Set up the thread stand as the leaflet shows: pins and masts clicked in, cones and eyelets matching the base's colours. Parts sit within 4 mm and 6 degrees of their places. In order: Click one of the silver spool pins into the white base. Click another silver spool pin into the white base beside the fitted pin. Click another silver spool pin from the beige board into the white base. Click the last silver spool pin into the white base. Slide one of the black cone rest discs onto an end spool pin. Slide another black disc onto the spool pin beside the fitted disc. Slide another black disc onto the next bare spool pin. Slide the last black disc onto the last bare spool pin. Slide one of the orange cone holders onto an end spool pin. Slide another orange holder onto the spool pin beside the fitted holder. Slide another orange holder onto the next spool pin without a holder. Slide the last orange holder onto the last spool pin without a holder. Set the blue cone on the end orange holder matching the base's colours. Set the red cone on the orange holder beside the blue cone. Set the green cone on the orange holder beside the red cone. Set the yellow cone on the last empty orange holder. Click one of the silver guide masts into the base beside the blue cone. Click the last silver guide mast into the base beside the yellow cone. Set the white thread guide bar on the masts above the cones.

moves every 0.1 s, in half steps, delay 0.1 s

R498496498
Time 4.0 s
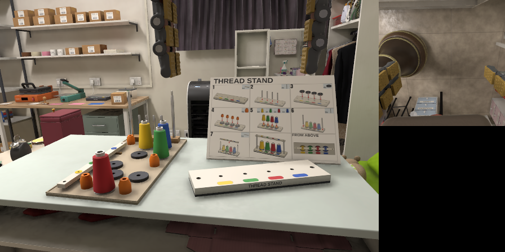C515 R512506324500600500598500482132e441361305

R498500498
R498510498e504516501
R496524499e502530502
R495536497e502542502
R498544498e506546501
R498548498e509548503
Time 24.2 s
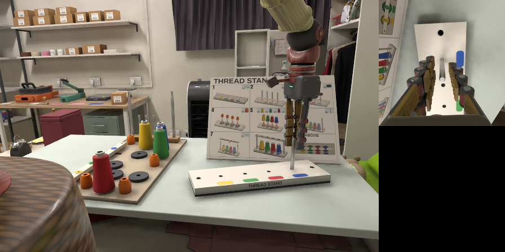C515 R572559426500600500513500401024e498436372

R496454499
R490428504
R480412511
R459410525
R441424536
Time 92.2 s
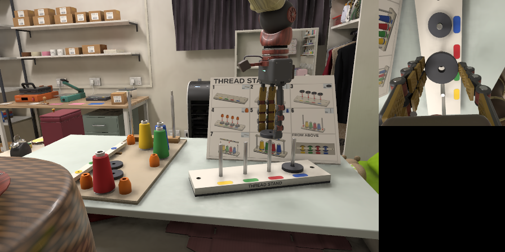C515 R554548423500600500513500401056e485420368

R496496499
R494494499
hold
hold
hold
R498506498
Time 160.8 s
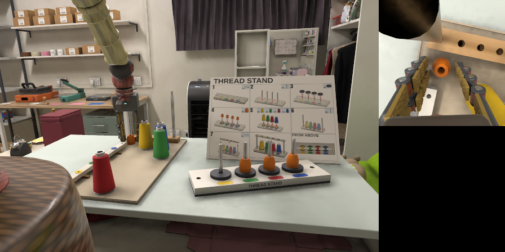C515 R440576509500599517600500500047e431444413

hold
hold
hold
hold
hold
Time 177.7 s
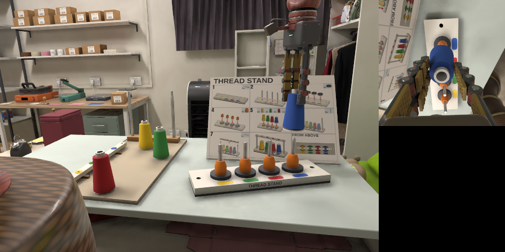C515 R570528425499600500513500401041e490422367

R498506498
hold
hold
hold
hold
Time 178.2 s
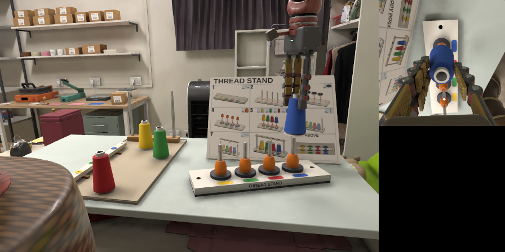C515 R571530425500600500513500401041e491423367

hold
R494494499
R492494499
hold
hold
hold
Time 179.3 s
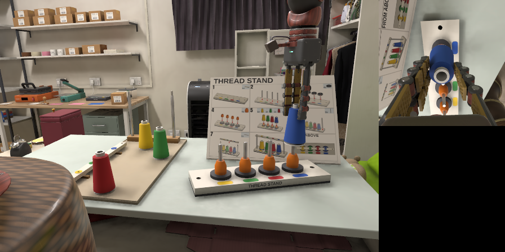C515 R571539425500600500513500401041e493426368

R495544497
R495534497
R497532496
R498530498
R498524498
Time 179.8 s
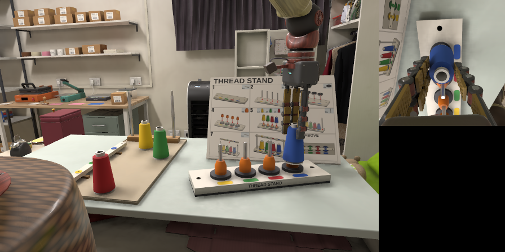C515 R571551425500600500513500401041e495432370

R498512498
R496500499
hold
hold
hold
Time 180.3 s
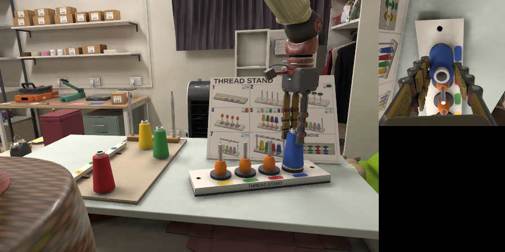C515 R571554425500600500513500401041e496434371

hold
R498498498500500500517
hold
hold
hold
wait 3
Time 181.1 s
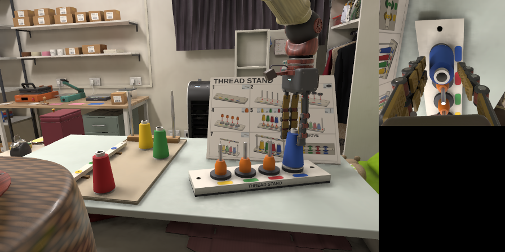C515 R571554425500600500513500401057e496434371

hold
R498484498
R496464499
R483444497
R461432494
R434438490
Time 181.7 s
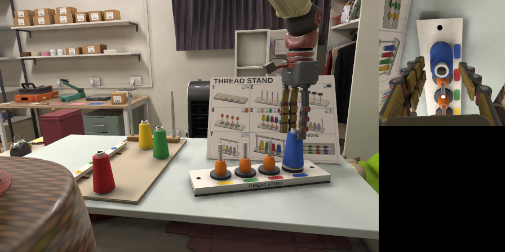C515 R570548425500600500513500401058e494430370

R409460488
R395482489
R389492488
R389494488
R389494488
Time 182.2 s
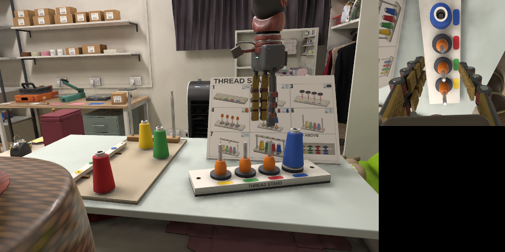C515 R546540423501600500513500401058e478414365

R389494488
R386494486
R388494486
R388496486
R389494488
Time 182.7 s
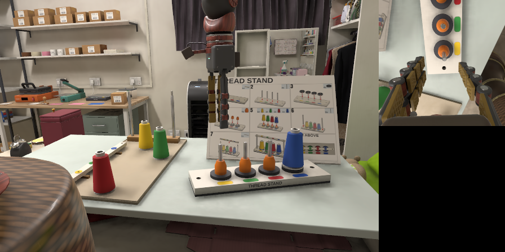C515 R516539420501600500513500401058e461403360

R389494488
R389494488
R389496488
R389494488
R389494488
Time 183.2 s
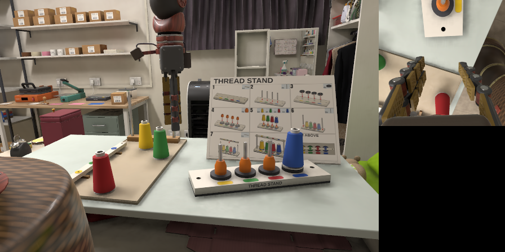C515 R486539417501600500513500401058e445396354

R389494488
R389494488
R391496487
R395498489
R411508490
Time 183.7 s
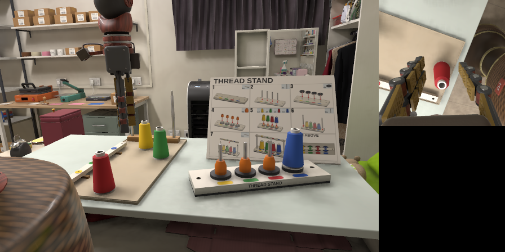C515 R456538414501600500513500401058e432392347

R438526494
R465534496
R488528500
R498514500
hold
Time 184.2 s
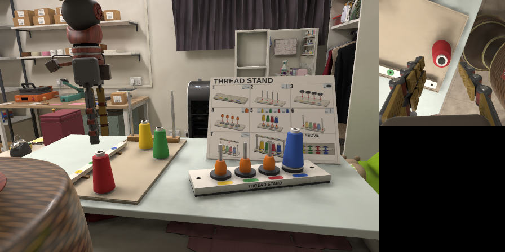C515 R441545412500600500513500401058e428393349

R501498496
hold
hold
hold
hold
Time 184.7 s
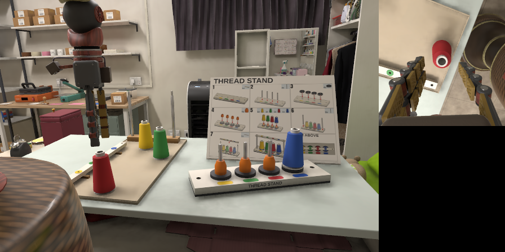C515 R441545412500600500513500401058e428394349

R504498497
R506498497
hold
hold
hold
R500510498
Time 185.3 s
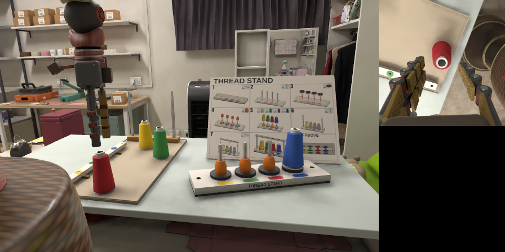C515 R442546412500600500513500401058e428394350

R500524498
R500534498
R502536500
R502538498
R501538496
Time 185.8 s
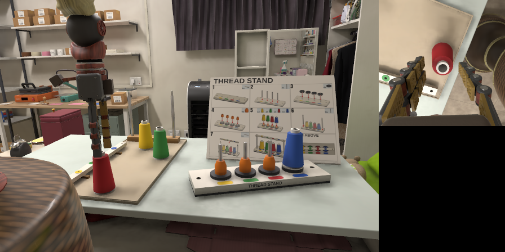C515 R442554413500600500513500401058e429397355

R502530498
R501524496
hold
R500500498
hold
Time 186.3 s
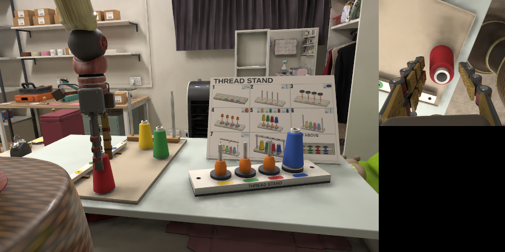C515 R442561412500600500513500401058e431401361

R502498498500500500479
hold
hold
R500498498
hold
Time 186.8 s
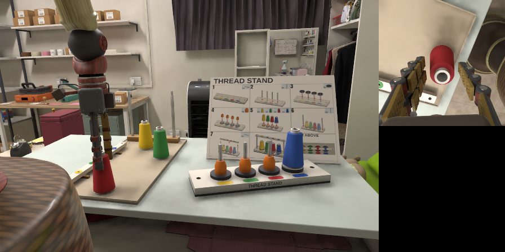C515 R442561412500600500513500401053e431401361

hold
hold
hold
R502498498500500500494
hold
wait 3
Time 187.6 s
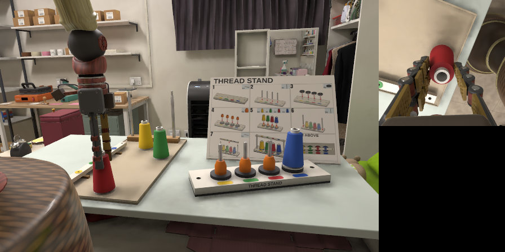C515 R441561412500600500513500401041e431401361

hold
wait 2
R504478499
R511456502
R536446508
R561452516
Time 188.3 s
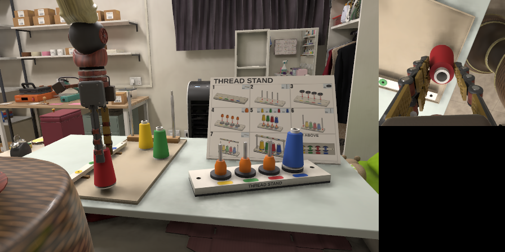C515 R443555413500600500513500401041e430399358

R585460525
R600468528
R604470532
R604468530
R604468530502500498500
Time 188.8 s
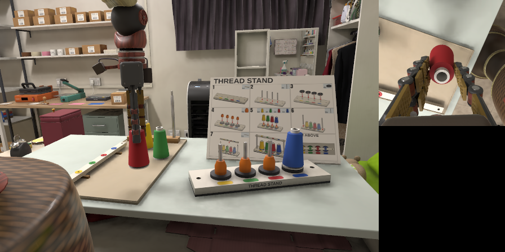C515 R467546420499600499513500401041e439398358

R602468530
R602468530
R604470528
R603470526
R603468524
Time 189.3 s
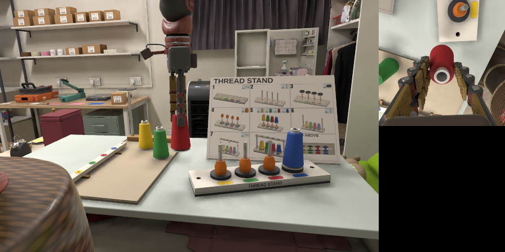C515 R495538428499600500513500401041e451400362

R602466520
R604468516
R605468507
R606468501
R601468488
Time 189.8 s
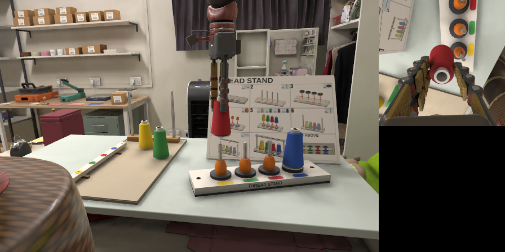C515 R524531433499600500513500401041e464406366

R599470474
R593472463
R584478458
R563500465
R539522478
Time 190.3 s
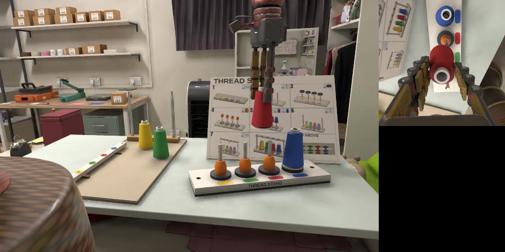C515 R550525425499600500513500401041e476410364

R516526489
R504518497
R498506498
hold
hold
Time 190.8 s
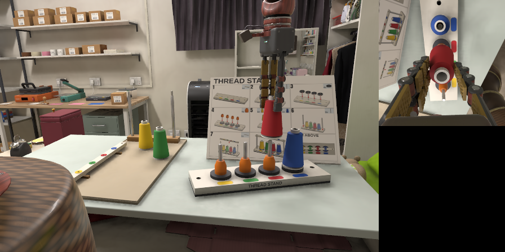C515 R554531423500600500513500401041e481414364

hold
hold
hold
R494494499
hold
hold
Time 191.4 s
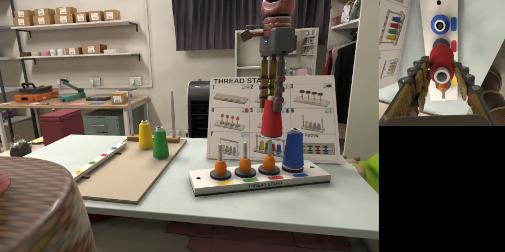C515 R554530423500600500513500401041e480414364

R496496499
hold
hold
R496512499
R496532499
R496552499
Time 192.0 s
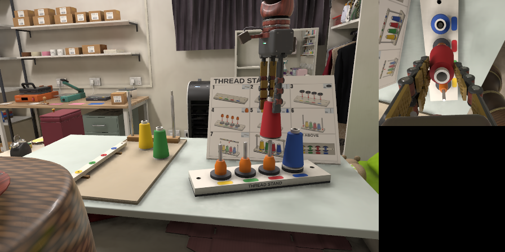C515 R553533423500600500513500401041e481414364

R498558498
R498554498
R497542496
R497534496
R497530496
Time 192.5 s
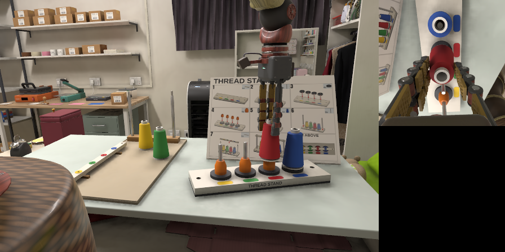C515 R553548423500600500513500401041e484420367

R498528498
R498526498
R498514498
hold
hold
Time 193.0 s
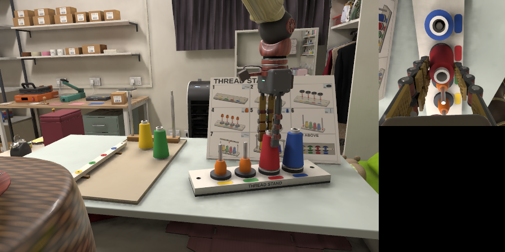C515 R553554423500600500513500401041e486424369

R496498499500500500517
hold
hold
R498498498
hold
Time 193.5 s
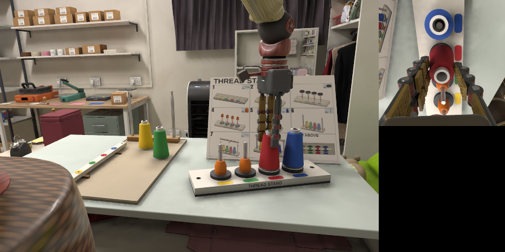C515 R553554423500600500513500401043e486424369

hold
hold
hold
R498484498
R496466499
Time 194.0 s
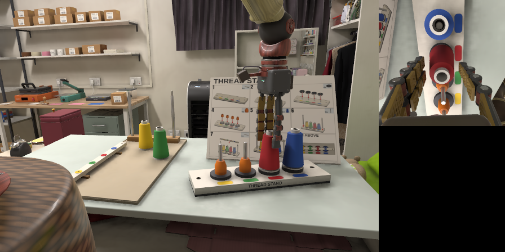C515 R553554423500600500513500401058e486424369

R488440504
R474418512
R453418524
R429438538
R413466549
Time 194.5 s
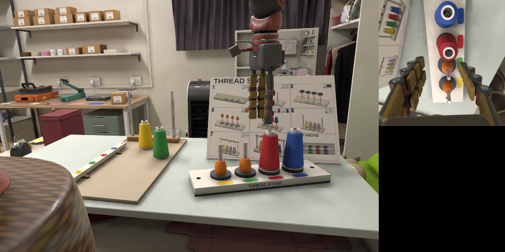C515 R546538427500600500513500401058e479415367

R405486554
R403498552
R401500550
R401500552
R401500552
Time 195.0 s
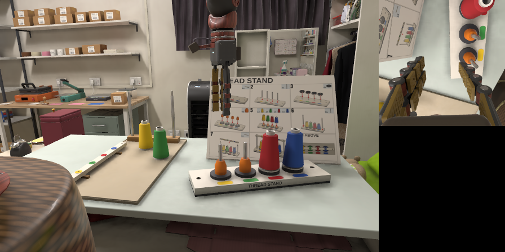C515 R521536442501600500513500401058e466410371

R401502552
R403502552
R403502552
R403500552
R403500552
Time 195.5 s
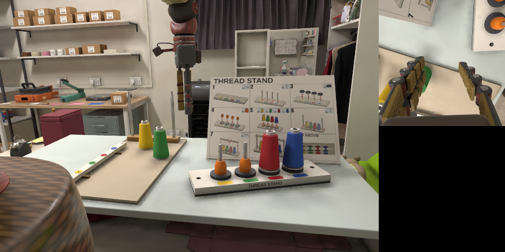C515 R495537456500600499513499401058e455410378

R405502552
R420514543
R444532529
R470536515
R488526504
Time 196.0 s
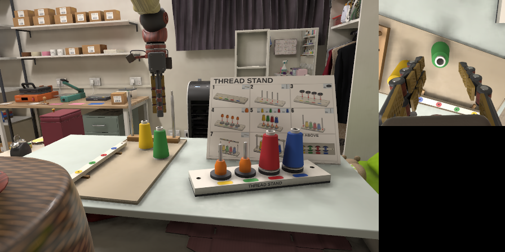C515 R474542468500600499513499401058e446413386

R498514498
hold
hold
R502496498
hold
hold
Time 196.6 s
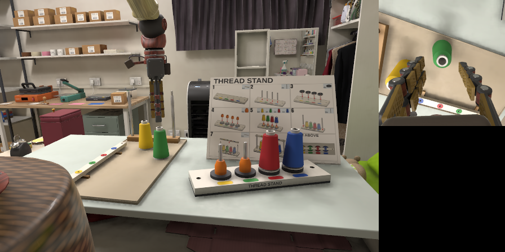C515 R474545468500600500513500401058e446415387

hold
R503496495
hold
hold
hold
R500510498
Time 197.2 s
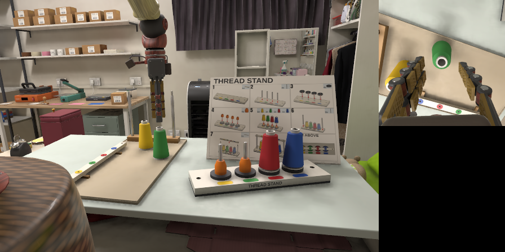C515 R474545468500600500513500401058e446415387

R500524498
R500534498
R500536500
R500540498
R499538496
